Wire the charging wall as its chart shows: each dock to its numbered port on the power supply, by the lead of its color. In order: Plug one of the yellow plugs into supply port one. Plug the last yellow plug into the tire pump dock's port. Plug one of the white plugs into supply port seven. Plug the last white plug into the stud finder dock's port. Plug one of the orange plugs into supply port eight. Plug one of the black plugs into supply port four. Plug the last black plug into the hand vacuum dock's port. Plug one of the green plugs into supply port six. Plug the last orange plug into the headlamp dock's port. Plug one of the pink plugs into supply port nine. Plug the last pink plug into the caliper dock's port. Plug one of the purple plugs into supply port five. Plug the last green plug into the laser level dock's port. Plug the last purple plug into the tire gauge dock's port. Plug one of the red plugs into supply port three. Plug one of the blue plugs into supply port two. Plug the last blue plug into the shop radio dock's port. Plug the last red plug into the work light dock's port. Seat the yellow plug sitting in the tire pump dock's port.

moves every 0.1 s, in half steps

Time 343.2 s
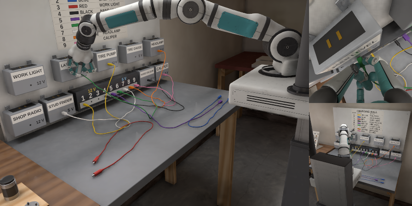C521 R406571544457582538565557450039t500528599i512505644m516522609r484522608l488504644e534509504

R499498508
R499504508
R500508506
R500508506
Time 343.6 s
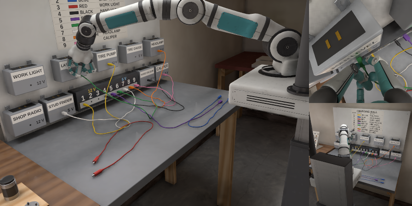C521 R406572544457582538565558450039t500528599i512505644m516522609r484522608l488504644e533510504

R500502506
R500496506
R500496506
R502498507
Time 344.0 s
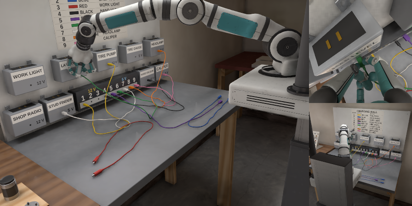C521 R406572544457582538565558450039t500528600i512505644m516522609r484522608l488504644e533510504

hold
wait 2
Ri496497498l505497498
Ri506498500l494498500
hold
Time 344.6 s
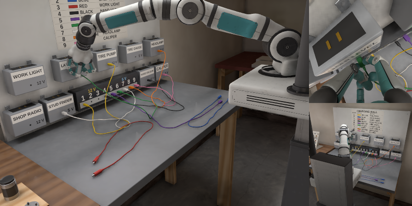C521 R406572545457582538565558450039t500528600i514504644m516522609r484522608l485504644e533510504

Ri506498500l494498500
Ri506498500l494498500
Ri506495501l495495501
Ri503493502l498494502
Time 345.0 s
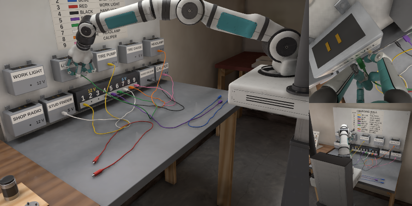C521 R406572545457582539565558450039t500528599i521500644m516522609r484522608l479500644e533510504

Ri500494502l501494502
Ri498496502l502496502
Ri498498501l502497501
hold
Ri498497500l501497500
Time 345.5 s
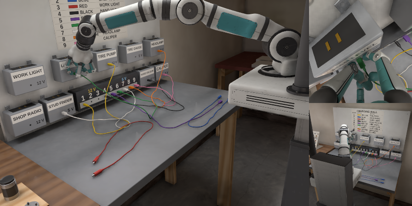C521 R406572545457582539565558450039t500528600i520495646m516522609r484522608l480495647e533510504

R504494499i498496501l501497500
R513480492i498495501l501496500
R527462482
R548454463i501500500l499500500
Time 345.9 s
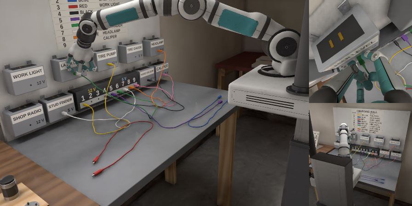C521 R407570544457582539565558450039t500528600i518491647m516522609r484522608l482492646e536504503

R567458451501502498500i501502499l499502500
R583470448499504497500i501503499
R593484455497508497500
R599498463496512494500
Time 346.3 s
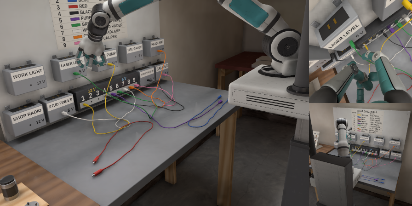C521 R425562533459582539563557448039t500528599i519493646m516522609r484522608l481493647e549483497

R602510473496514492500
R604518484496518492500
R605520495497520495500
R602522509497522495500
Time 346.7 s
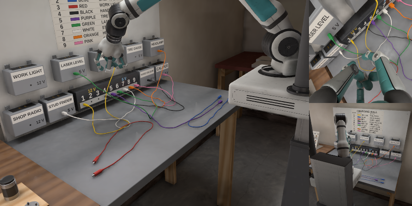C521 R448566529467584542558554439039t500528600i519493646m516522609r484522608l481493647e562471494

R602526522497524495500
R599530533497526495500
R594530540499526497500
R593530544501528498500
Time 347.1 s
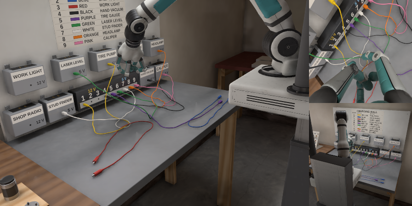C521 R469572535477586546547552428039t500528599i519493646m516522609r484522608l481493647e571466495

R592530546501528498500
R590532547498528499500
R590530545500530500500
R593530544501530498500
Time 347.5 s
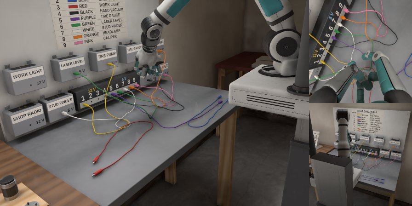C521 R489580546487586550530551420039t500528600i519493646m516522609r484522608l481493647e576463498

R594530540500530500500
R595530536502530501500
R596528534502528501500
R597526530502528501500
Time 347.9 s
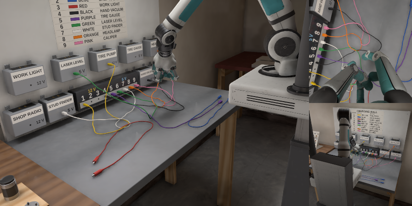C521 R510586554498585552511552415039t500528599i519493646m516522609r484522608l481493647e581461500

R601526527502530501500
R601526525500530500500
R602526524500530500500
R600526523502530501500
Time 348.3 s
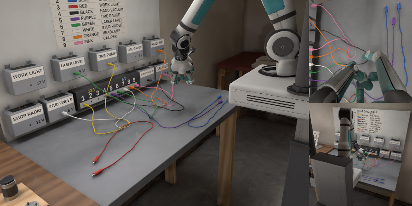C521 R533593560509585551492552415039t500528600i519493646m516522609r484522608l481493647e586460502

R600526523502532501500
R600526523502534501500
R600526523504536501500
R598524522504536501500
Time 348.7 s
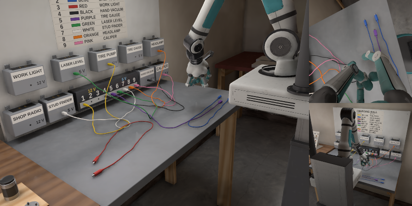C521 R555599565521585549469553421039t500528599i519493646m516522609r484522608l481493647e588460506

R594526521502536501500
R586536520502534501500
R574548518504528499500
R547562511503518499500
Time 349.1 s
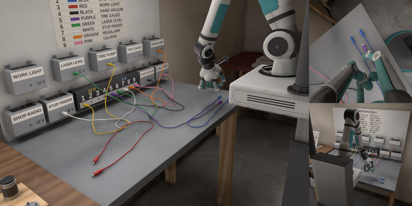C521 R574607570532584544451554432039t500528600i519493646m516522609r484522608l481493647e586462514

R522570503502510501500
R506560500
R502544501
R503524499
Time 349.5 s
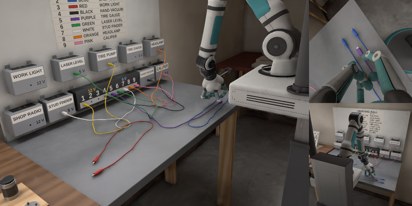C521 R576620570534584543447555435039t500528600i519493646m516522609r484522608l481493647e577470524

R503510499
hold
R502500501
hold
hold
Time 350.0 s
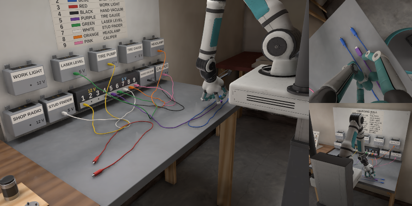C521 R576622570534584543448555435039t500528599i519493646m516522609r484522608l481493647e575471525

R511506510
R519516519497498501500
R518522521
R514524515
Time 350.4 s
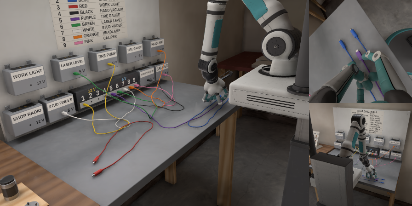C521 R579625573533584542448554434039t500528600i519493646m516522609r484522608l481493647e576474529

R508522507
R506520502
hold
R503502499
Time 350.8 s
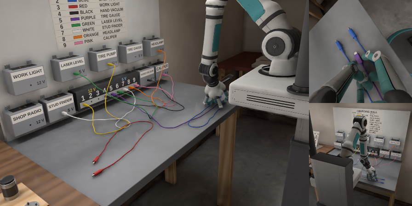C521 R580630574533584542448554434039t500528599i519493646m516522609r484522608l481493647e574477533

hold
hold
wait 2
R500500500
hold
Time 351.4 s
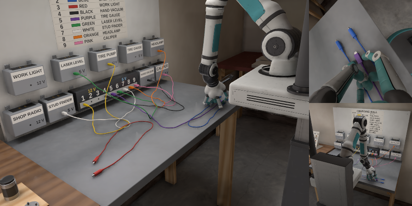C521 R580630574533584542448554434039t500528599i519493646m516522609r484522608l481493647e573477533

hold
Ri501501500l500501500
hold
Ri494502500l506502500
Ri494502500
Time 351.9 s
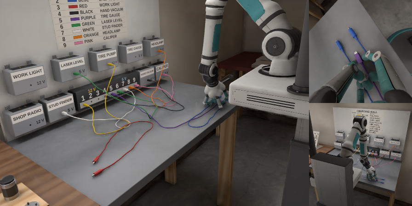C521 R580630574533584542448554434039t500528600i519494647m516522609r484522608l481494647e573477533

Ri493502499l506502500
Ri492504497l507504498
Ri493504497l506504498
Rl505504498
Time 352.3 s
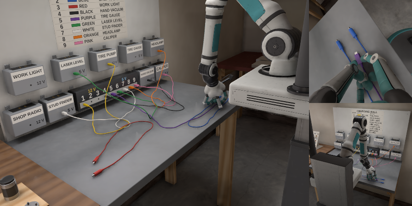C521 R580629575533584543448554434039t500528599i513496646m516522609r484522608l486495647e573477533

Ri495502498l504504498
Rl504504498
Ri496501498l504505498
hold
Rl503505498
Ri496500499
hold
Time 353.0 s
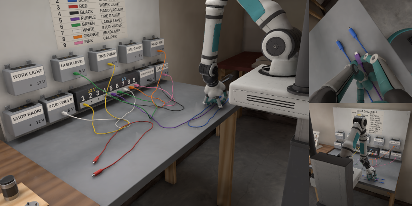C521 R580629575533584543448554434039t500528600i513496646m516522609r484522608l486495647e573477533

Ri492503498l507503499
Ri488504493l512505493
Ri488504492
hold
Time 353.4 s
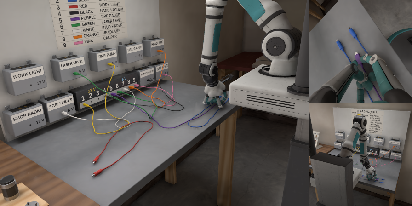C521 R580629575533584543448554434039t500528599i511497646m516522609r484522608l486496647e573477533

Ri489503493
Ri489502494
hold
hold
Ri490501494
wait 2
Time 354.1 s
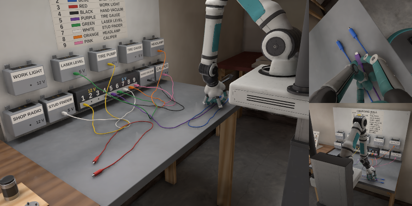C521 R580629575533584543448554434039t500528599i511498646m516522609r484522608l486496647e573477533

R503480499
R505458497498498499500
R505448497
R503454499l512501494
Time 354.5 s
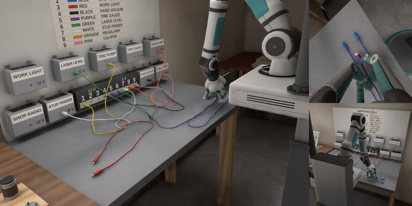C521 R580621574533584543449554433039t500528600i511498645m516522609r484522608l486498647e578471528

R502472501
hold
hold
hold
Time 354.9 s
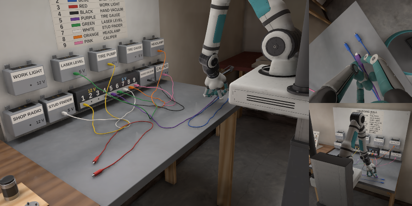C521 R580619574533584542449554433039t500528599i511498645m516522609r484522608l486498647e581469525

R502490501505508504500
R500478500508516509500
R501470498510522514500
R503468499511526516500
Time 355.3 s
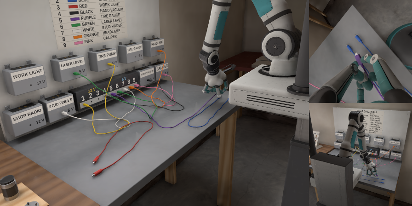C521 R580614574532584543436553444039t500528599i511498645m516522609r484522608l486498647e584466522

R502466501511528516500
R501464503513530519500
R502464501513530519500
R502464501513528519500
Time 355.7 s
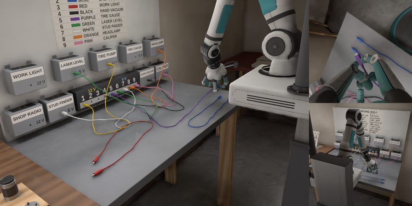C521 R580607575530584544421548463039t500528600i511498645m516522609r484522608l486498647e590462516

R502464501511528518500
R502468501509526518500
R502474501508522513500
R504482501507516511500
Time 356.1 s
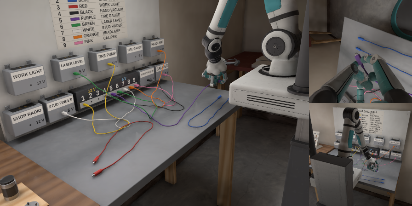C521 R579600575528585545409538484039t500528599i511498645m516522609r484522608l486498647e596459510

R502490501
hold
hold
hold
B499503500
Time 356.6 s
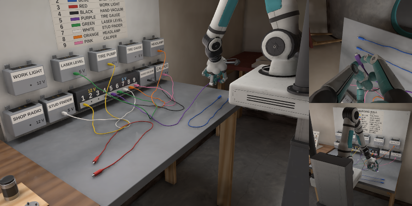C521 R579599575528585545408537486039t500528600i511498645m516522609r484522608l486498647e597458509

B496513500
B492526500
B488535501
B487539501
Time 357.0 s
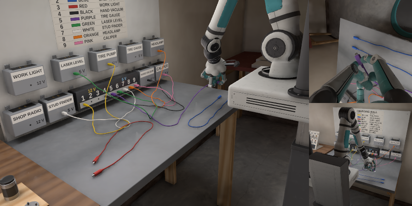C521 R576599565527585545408537486039t500528599i511498645m516522609r484522608l486498647e593458499

B488536500
B491528500
B495516501
hold
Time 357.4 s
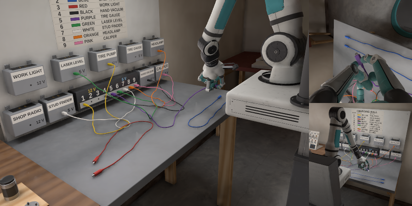C521 R571599552528585546408537486039t500528600i511498645m516522609r484522608l486498647e588458487

hold
hold
hold
hold
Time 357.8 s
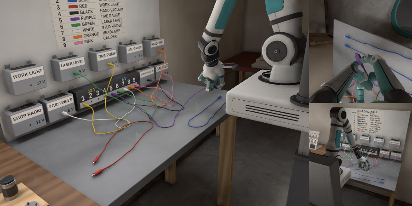C521 R571599553527585545408537486039t500528599i511498645m516522609r484522608l486498647e588458487

hold
hold
hold
R497496503503508505500
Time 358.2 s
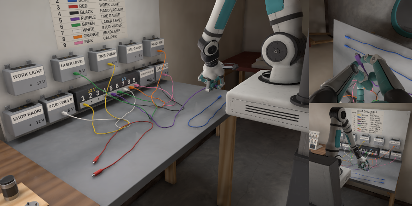C521 R571599553527585545408537486039t500528600i511498645m516522609r484522608l486498647e588458487

R493492508503516509500
R489490513506522515500
R486488516506526519500
R484488518506528519500
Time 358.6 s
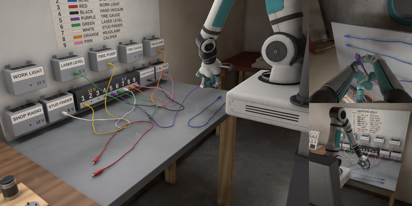C521 R567597556525586544403526505039t500528599i511498645m516522609r484522608l486498647e589458487

R484488516506530519500
R484486516506530519500
R484486516506530519500
R484488516506530521500
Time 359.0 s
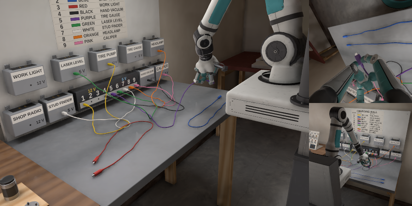C521 R564595559523587543404513526039t500528600i511498645m516522609r484522608l486498647e589458487

R484488516506530521500
R484486518504530518500
R484486518504530518500
R484488516504530520500
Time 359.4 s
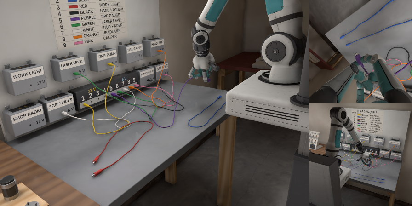C521 R559592563520589541414496550039t500528599i511498645m516522609r484522608l486498647e589458488

R484488516504530520500
R484488516504530520500
R484488516504530520500
R484488516504530518500
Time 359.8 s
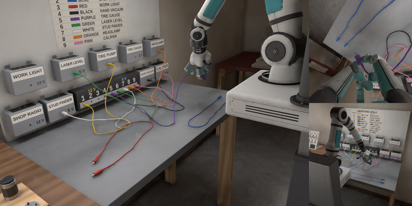C521 R555589567515591539429482569039t500528599i511498645m516522609r484522608l486498647e589458488

R484488516503532518500
R484490516502532520500
R484490516502530520500
R482490515502530520500
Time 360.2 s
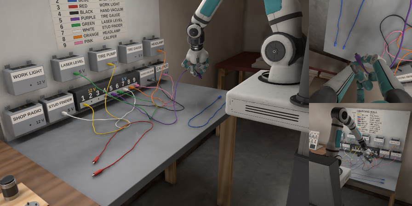C521 R551587570511592538451472583039t500528600i511498645m516522609r484522608l486498647e589459490

R482488515502530520500
R482490515500530519500
R482490515500530519500
R482490515500530519500
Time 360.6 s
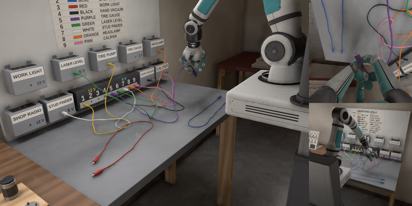C521 R546586574507593536477467591039t500528599i511498645m516522609r484522608l486498647e588459491

R482490515500532519500
R482490515500532519500
R482490515500530519500
R482492515499530521500
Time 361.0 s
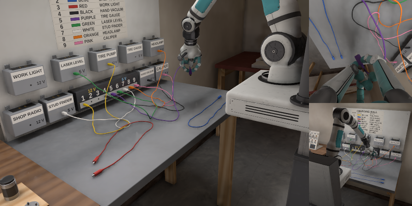C521 R541584577502594534504466594039t500528600i511498645m516522609r484522608l486498647e587460493

R482492515497530520500
R483490513498530518500
R482490515498532518500
R482490515498532518500
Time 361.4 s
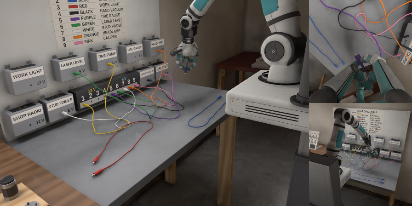C521 R536582581496594533532470590039t500528599i511498645m516522609r484522608l486498647e587461495

R483492513498528518500
R490494505498516512500
R499496502
hold
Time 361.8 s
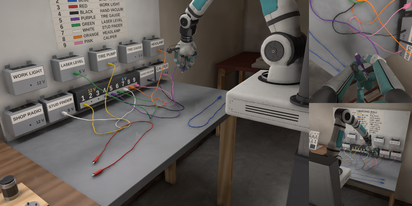C521 R534581582493594532543474586039t500528600i511498645m516522609r484522608l486498647e586461496

R503498499500500500500
hold
R500498500499502502500
R494496506499514508500
R485492512497526514500
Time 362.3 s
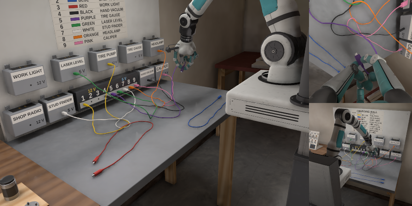C521 R533581583492594532547475584039t500528599i511498645m516522609r484522608l486498647e586461496

R480490515496530518500
R482492515496530520500
R483492513494530519500
R483490513494532519500
